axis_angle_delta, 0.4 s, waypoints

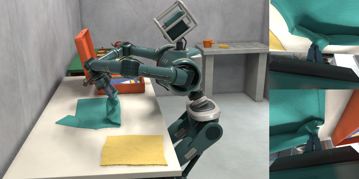R 411 -174 68, -61 -3 -79, 5 -100 0, 4. L 426 121 125, -46 2 -89, -18 -98 7, 4. Base. Camera 370 1760 688, -4 -95 -31, -100 5 -3

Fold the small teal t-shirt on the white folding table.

right position: 0.4 0.0 -0.2; rotation: 0.39 0.92 0.04 0.1; gripper: 0.4
left position: 1.0 -0.1 -0.4; rotation: -0.21 0.26 -0.94 1.7; gripper: 0.2
base: 0.0 0.0 0.0
